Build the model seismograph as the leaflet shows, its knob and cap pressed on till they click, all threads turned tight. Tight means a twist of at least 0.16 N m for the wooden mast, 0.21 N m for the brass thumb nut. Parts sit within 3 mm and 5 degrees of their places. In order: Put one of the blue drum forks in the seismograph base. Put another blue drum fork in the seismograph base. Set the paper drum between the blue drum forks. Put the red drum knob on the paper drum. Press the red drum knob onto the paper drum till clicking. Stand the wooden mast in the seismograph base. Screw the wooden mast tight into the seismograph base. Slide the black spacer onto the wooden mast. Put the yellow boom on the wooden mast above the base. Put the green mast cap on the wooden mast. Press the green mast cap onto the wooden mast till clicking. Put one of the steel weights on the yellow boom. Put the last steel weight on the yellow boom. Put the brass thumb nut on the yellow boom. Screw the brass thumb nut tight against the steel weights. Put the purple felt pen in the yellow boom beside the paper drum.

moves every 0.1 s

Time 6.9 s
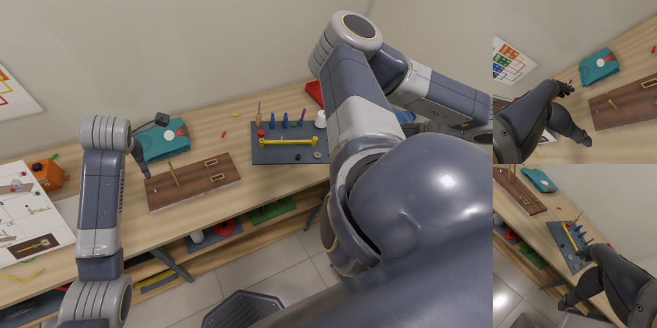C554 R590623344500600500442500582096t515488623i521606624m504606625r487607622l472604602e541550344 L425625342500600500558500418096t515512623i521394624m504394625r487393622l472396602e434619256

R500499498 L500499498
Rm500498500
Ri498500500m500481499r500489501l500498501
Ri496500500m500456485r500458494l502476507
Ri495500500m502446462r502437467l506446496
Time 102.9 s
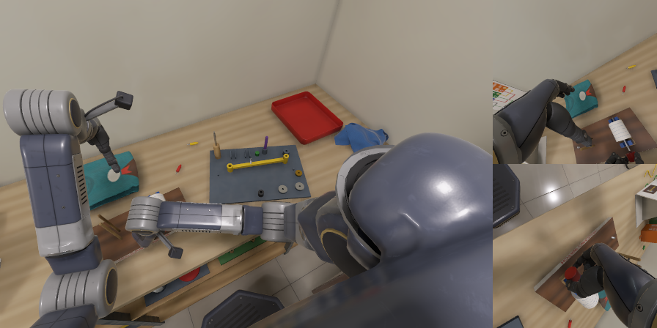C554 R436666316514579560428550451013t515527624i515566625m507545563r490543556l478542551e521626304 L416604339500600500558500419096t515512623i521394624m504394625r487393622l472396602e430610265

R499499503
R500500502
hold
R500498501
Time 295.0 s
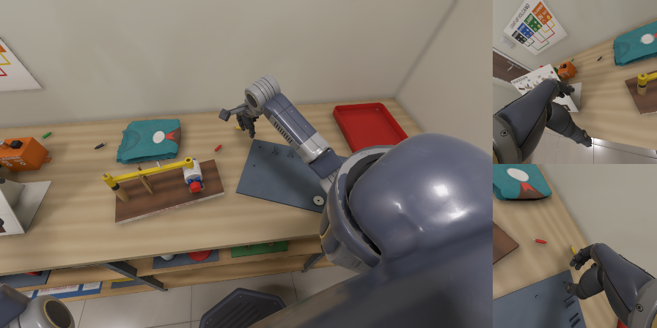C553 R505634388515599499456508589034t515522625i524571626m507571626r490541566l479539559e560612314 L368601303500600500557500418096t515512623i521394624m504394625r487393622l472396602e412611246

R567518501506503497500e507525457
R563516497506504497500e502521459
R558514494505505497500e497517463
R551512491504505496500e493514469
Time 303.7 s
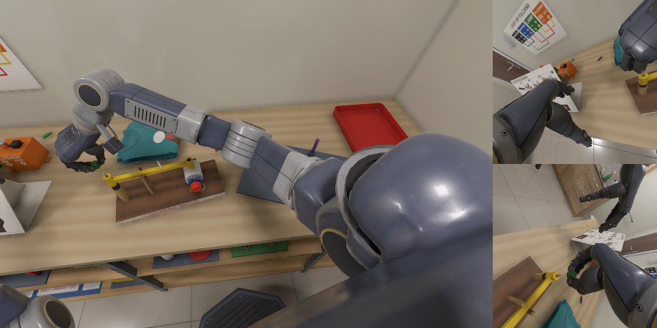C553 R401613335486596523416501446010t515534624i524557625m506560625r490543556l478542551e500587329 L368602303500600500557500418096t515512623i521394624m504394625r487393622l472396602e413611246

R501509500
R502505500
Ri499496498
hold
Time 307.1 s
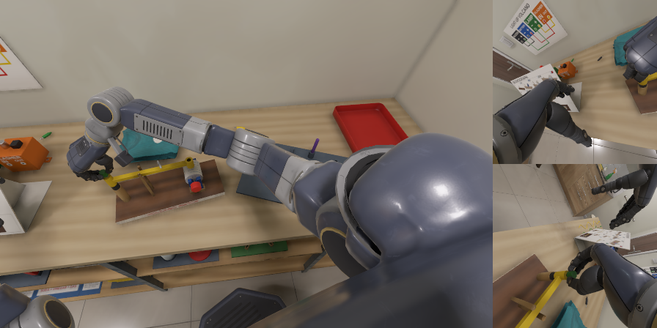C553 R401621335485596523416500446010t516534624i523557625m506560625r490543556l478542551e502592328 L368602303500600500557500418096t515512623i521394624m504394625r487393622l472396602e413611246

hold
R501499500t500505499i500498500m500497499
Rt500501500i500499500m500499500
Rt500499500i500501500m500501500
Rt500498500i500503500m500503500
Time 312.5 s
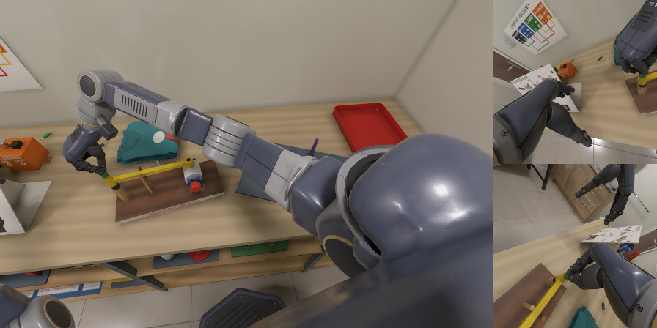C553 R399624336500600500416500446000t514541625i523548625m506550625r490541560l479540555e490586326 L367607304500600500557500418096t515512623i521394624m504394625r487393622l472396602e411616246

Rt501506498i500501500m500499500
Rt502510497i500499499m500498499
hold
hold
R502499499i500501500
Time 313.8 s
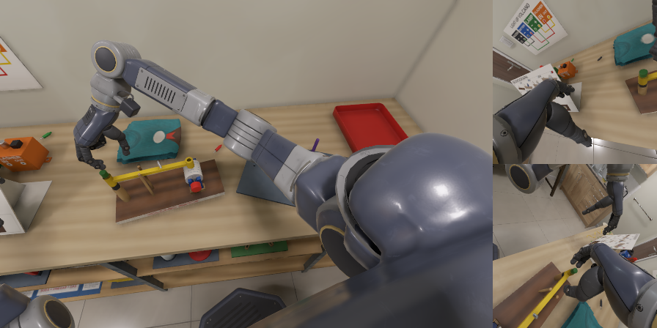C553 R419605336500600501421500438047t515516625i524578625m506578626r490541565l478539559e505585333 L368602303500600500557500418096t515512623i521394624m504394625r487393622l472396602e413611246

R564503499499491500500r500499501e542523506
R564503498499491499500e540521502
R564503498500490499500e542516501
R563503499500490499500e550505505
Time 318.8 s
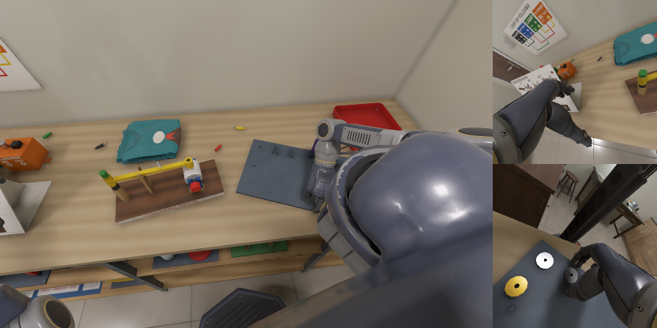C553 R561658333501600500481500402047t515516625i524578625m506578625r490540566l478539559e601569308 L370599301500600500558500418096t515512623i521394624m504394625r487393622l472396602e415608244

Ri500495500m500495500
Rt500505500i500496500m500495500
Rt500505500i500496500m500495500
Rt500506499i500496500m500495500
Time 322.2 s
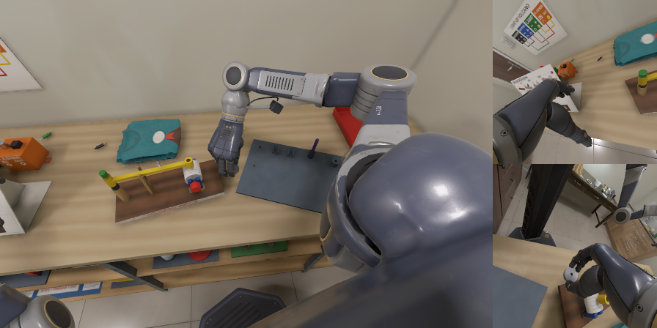C553 R489619340501600499466499406025t515526625i524567626m506565625r490543556l478542551e567560338 L370599301500600500558500418096t515512623i521394624m504394625r487393622l472396602e415608243

R445478504501504501500e455489516
R446478504500504501500e454493512
R446477504500503501500e451492509
R447478504500503501500e451491505
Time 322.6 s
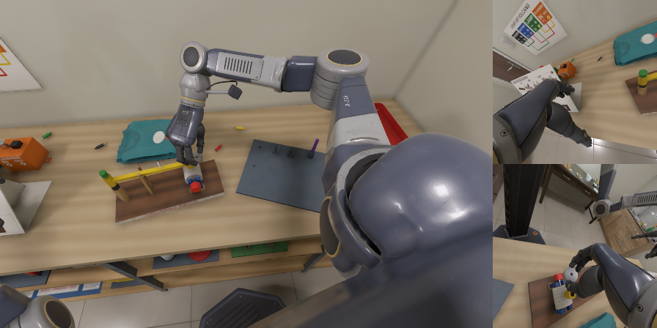C553 R464610342500600499461499408025t515526625i524567626m506565625r490543556l478542551e546555344 L370599301500600500558500418096t515512623i521394624m504394625r487393622l472396602e415608243

R447478504501504501500e449491502
R450482504501504501500e450493499
R454488503500503501500e451495494
R464499503500502501500
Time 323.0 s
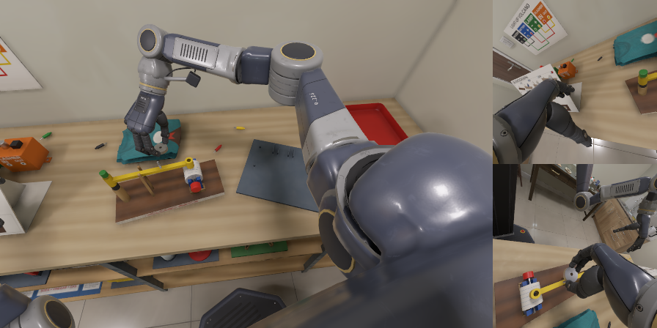C553 R442603344499600498456498410025t515526625i524567626m506565625r490543556l478542551e524552343 L371599301500600500558500418096t515512623i521394624m504394625r487393622l472396602e415608243

R477513502
R489519501501501500500
R497516500
R501510499
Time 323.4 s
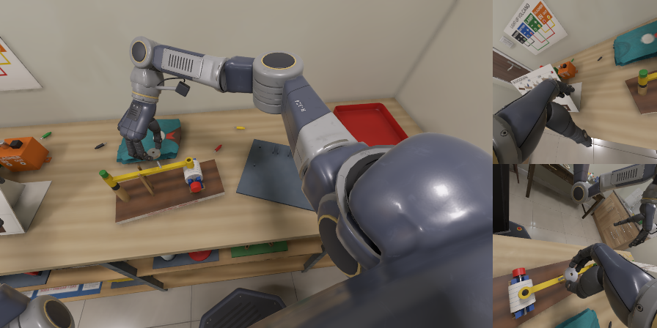C553 R435613347499600499454499411025t515526625i524567626m506565625r490543556l478542551e515558343 L368602303500600500557500418096t515512623i521394624m504394625r487393622l472396602e413611246

R502506499
R501503499
hold
hold
hold
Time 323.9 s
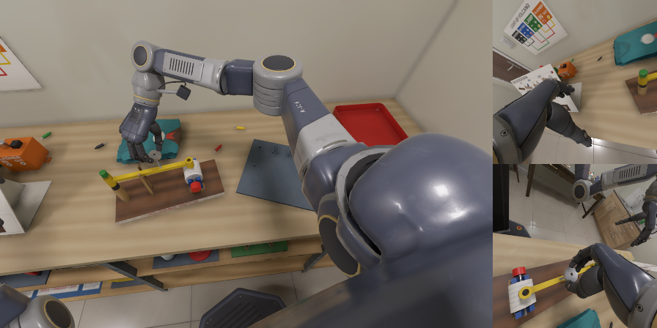C553 R435615347499600499454499411025t515526625i524567626m506565625r490543556l478542551e515559343 L368602303500600500557500418096t515512623i521394624m504394625r487393622l472396602e413611246

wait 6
R502499499
hold
R502499499
hold
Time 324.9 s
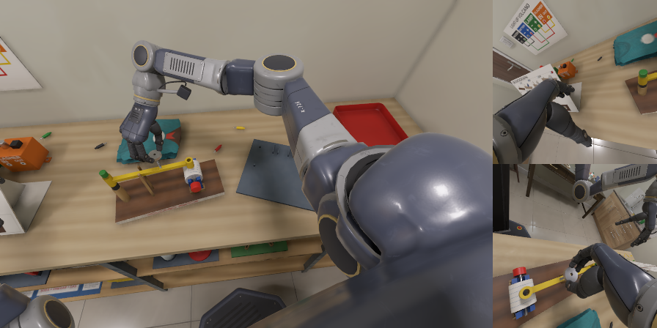C553 R436614346499600499454499411025t515526625i524567626m506565625r490543556l478542551e515559343 L368602303500600500557500418096t515512623i521394624m504394625r487393622l472396602e412611246

hold
R501500499
R501502499
R500504499
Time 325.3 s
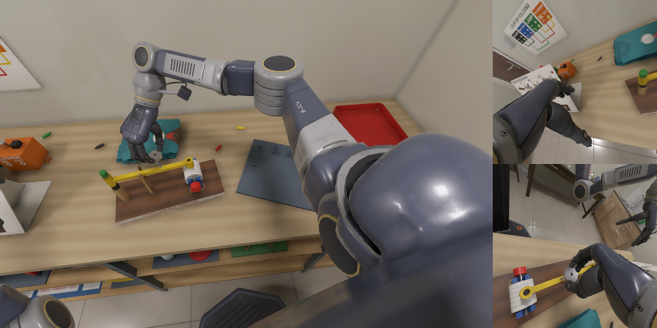C553 R436615347499600499454499411025t515526625i524567626m506565625r490543556l478542551e515560343 L368602303500600500557500418096t515512623i521394624m504394625r487393622l472396602e412611246

R500505499
R500505499
R500505499
R500504499
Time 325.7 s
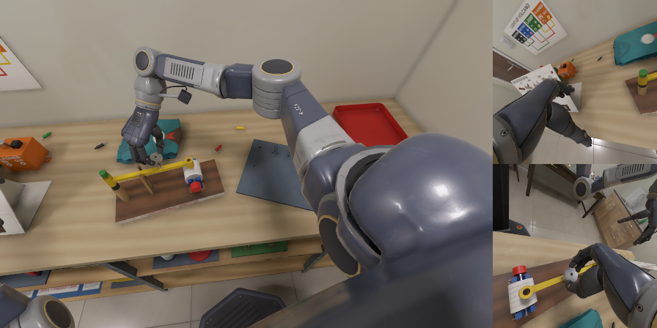C553 R435618347499600499454499411025t515526625i524567626m506565625r490543556l478542551e514561343 L368602303500600500557500418096t515512623i521394624m504394625r487393622l472396602e412611246

R501504499
R501505499
R501504499t500511497m501495498
R501503499
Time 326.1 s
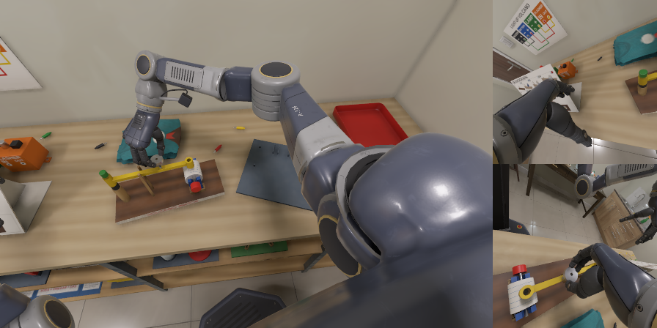C553 R435620347499600499454499411025t515526624i524567626m506565625r490543556l478542551e514562342 L368602303500600500557500418096t515512623i521394624m504394625r487393622l472396602e412611246

R501502499
R501502499e498497499
R501502499e497499499
R501502499e496501499
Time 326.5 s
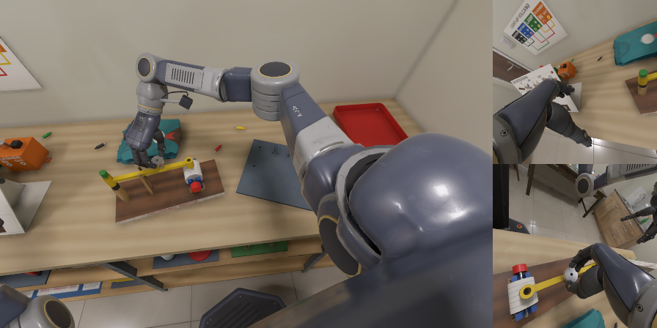C553 R435621347499600499454499411025t515526624i524567626m507565625r490543556l478542551e514562342 L368602303500600500557500418096t515512623i521394624m504394625r487393622l472396602e413611246

R501503499e496502499
R501504499
R501504499
R501504499
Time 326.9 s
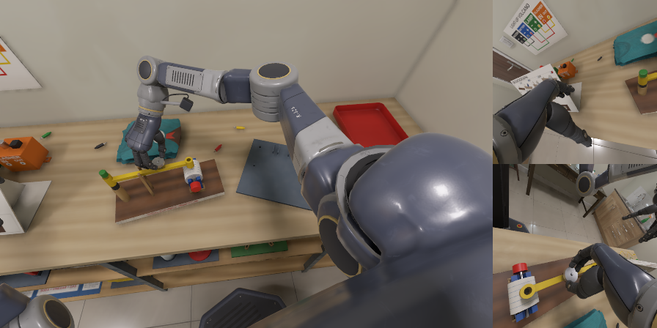C553 R435623347499600499454499411025t515526624i524567626m507565625r490543556l478542551e514563342 L368601303500600500557500418096t515512623i521394624m504394625r487393622l472396602e412610246

R501504499
R501504499
R501504499
R500504499
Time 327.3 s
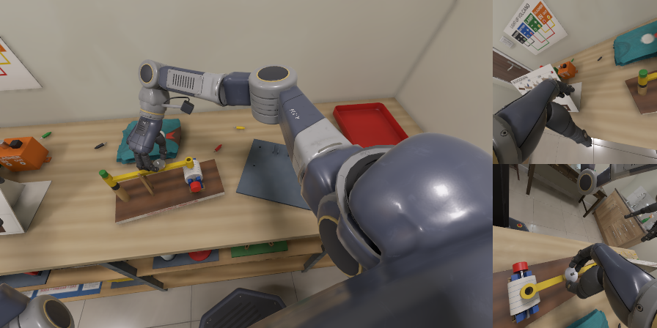C553 R435625347499600499454499411025t515526624i524567626m507565625r490543556l478542551e513564342 L368601303500600500557500418096t515512623i521394624m504394625r487393622l472396602e412610246

R500504499
R501504499
R501504499t502511497i499494498
R501504499
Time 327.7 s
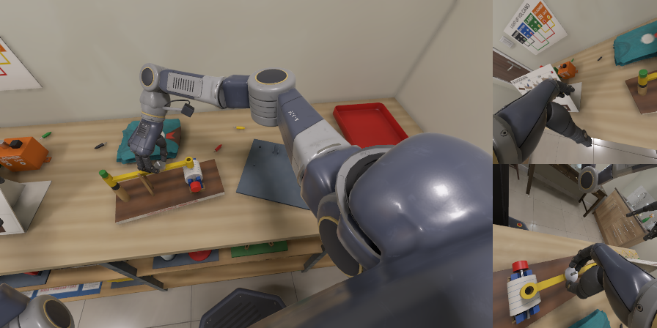C553 R435628347499600499454499411025t515526624i524566625m507565625r490543556l478542551e513565342 L368601303500600500557500418096t515512623i521394624m504394625r487393622l472396602e412610246

R501503498
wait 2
Rt501511498m499496499
Rt500505499i500497499m500498499
Rt500499500i500501500m501500500
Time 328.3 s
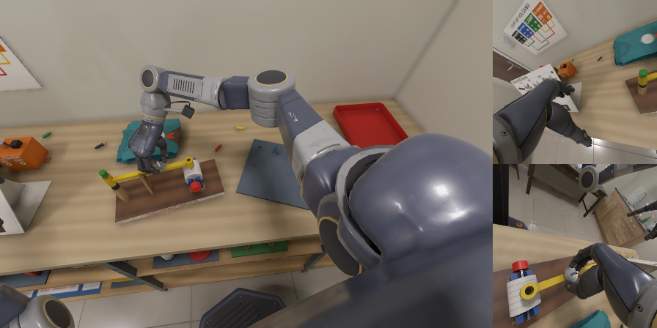C553 R435628347499600499454499411026t515525624i524567625m506565625r490543556l478542551e513566342 L368601303500600500557500418096t515512623i521394624m504394625r487393622l472396602e412610246

Rt500498500i500502500m501502500
Rt500498500i500503500m500503500
Rt500497500i500504500m500504500
Rt500492500i500508500m500512500r500498502l500499502
R501500499t500493500i500508500m499514500r500499504l501498503
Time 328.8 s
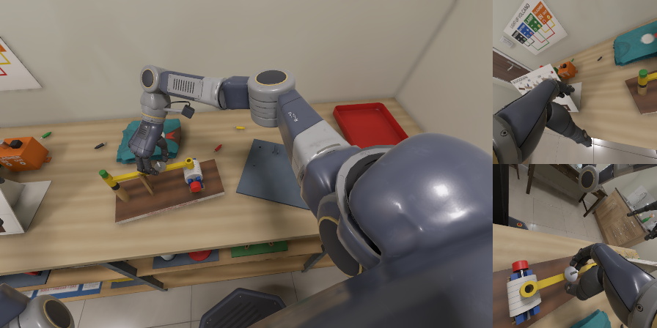C553 R435628347499600499454499411036t515520624i524572625m507571625r490542556l478542552e513566342 L368601303500600500557500418096t515512623i521394624m504394625r487393622l472396602e412610246

Rm499513500r500497504l501498506
Rm499508500r500499505l500500504
Rm500501501r500500504l500500503
Rm500497501r500500504l500500502
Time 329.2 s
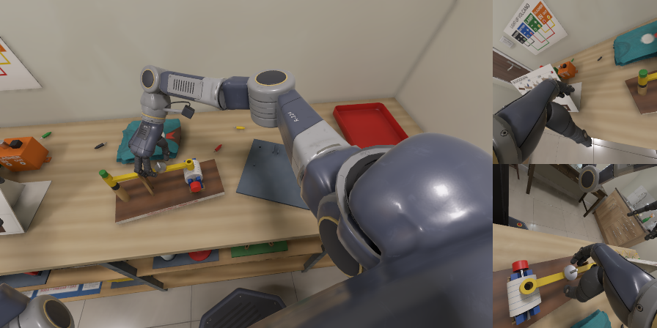C553 R435629347499600499454499411050t515515624i524578625m506583625r490540563l478540557e513566342 L368601303500600500557500418096t515512623i521394624m504394625r487393622l472396602e412610246

Rm500496500r500500502
R501495499m500497500r500500502
R501488499l501499501
R501479499
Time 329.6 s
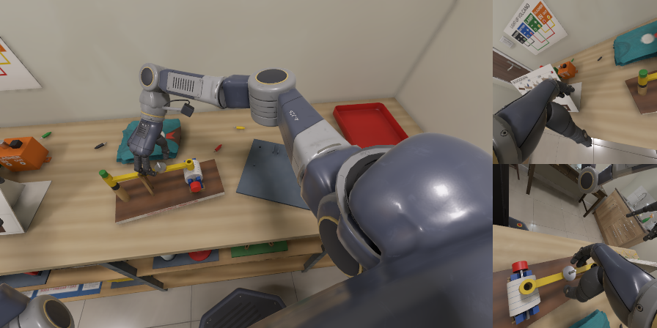C553 R435626347499600499454499411048t515515624i524578625m506579625r490540565l478540559e513565342 L368601303500600500557500418096t515512623i521394624m504394625r487393622l472396602e412610246

R501471499r500500501e501485501
R502466499e502481501
R502463499e499481501
R501466499e498484500
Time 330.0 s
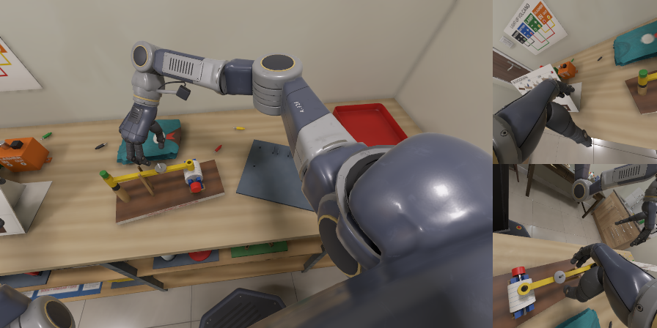C553 R437610344499600499455499411048t515515624i524578625m506579625r490540566l479539559e517555341 L371599301500600500558500418096t515512623i521394624m504394625r487393622l472396602e415608243

R500472499
R500482499
hold
hold
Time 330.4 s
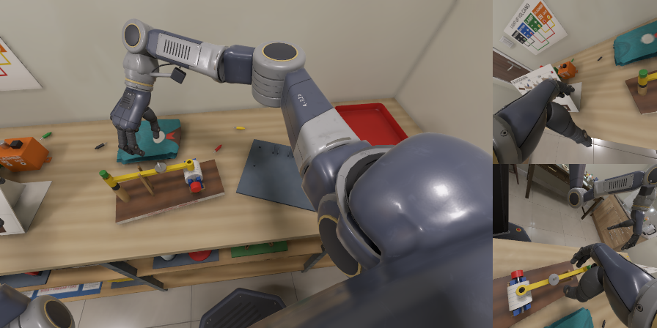C553 R437601344499600499455499411048t515515624i524578625m506579625r490540566l479539559e516551341 L371599301500600500558500418096t515512623i521394624m504394625r487393622l472396602e415608243

hold
hold
hold
R504500501
R509502506502500500500
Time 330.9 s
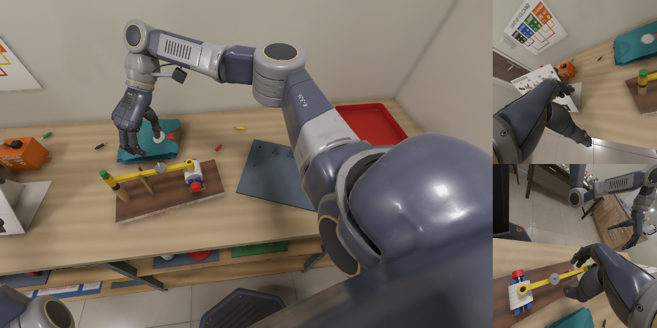C553 R438602345499600500455499411048t515515624i524578625m506579625r490540566l479539559e517551341 L371599301500600500558500418096t515512623i521394624m504394625r487393622l472396602e415608243

R517506512503499500500
R525509518504499500500e516499504
R534511523505499500500e522497505 Le501499499
R542514526505499499500e526497505
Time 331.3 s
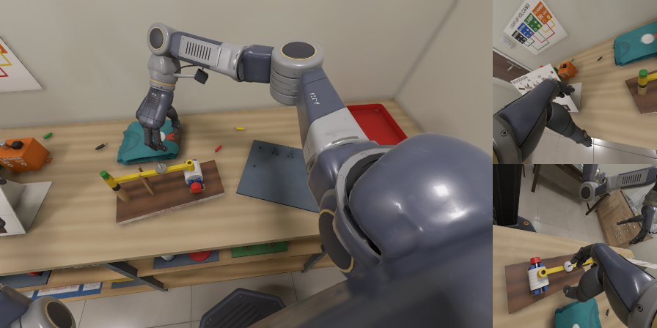C553 R450607355500600506456505410048t515515624i524578625m506579625r490540566l479539559e525551343 L371600300500600500558500418096t515512623i521394624m504394625r487393622l472396602e416608243

R550517528505498498500e530501504
R558518529506497497500e536500502
R567521527506497497500e542498500
R574522522505497497500e545500498
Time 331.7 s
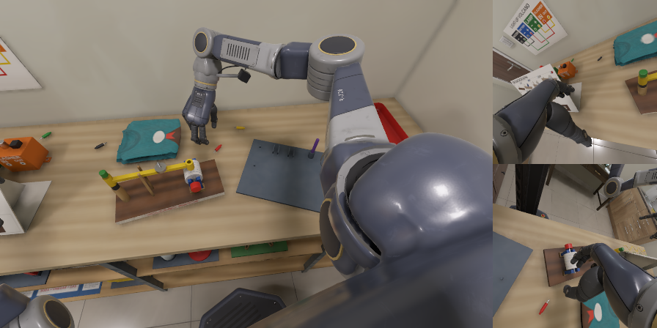C553 R475618370503599515460515410048t515515624i524578625m506579625r490540566l479539559e540553346 L368602303500600500557500418096t515512623i521394624m504394625r487393622l472396602e412610246

R579522517503496496500e545499494
R583523510502495496500e545499491
R585524502501495496500e547499486
R585523493499496496500e548501481
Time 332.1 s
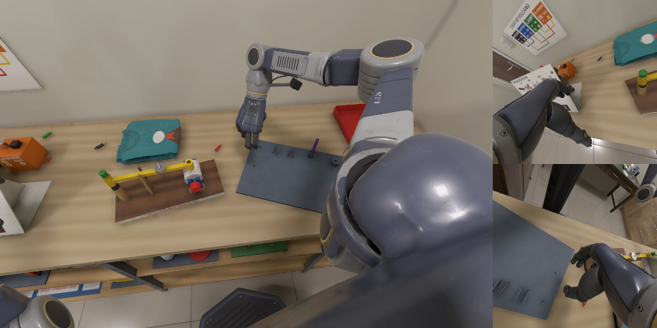C553 R512629374507598518467519407048t515515624i524578625m506579625r490540566l479539559e563552341 L368601303500600500557500418096t515512623i521394624m504394625r487393622l472396602e412610246

R583521485498496497500e545499478
R579521476497495498500e542498475
R573519469496495498500e540502472
R565516464495496499500e536499470
